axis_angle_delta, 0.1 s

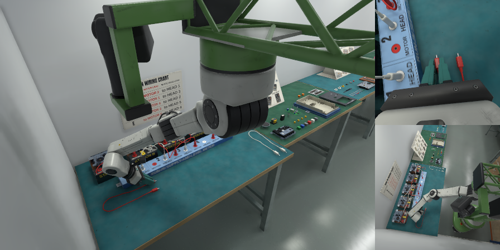R 785 81 20, -6 -63 -78, -100 10 0, 12. Base. Camera 22 300 812, 73 -43 -53, -54 -84 -5

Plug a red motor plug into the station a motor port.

position: 0.0 0.0 0.4; gripper: 0.0
base: 0.0 0.0 0.0
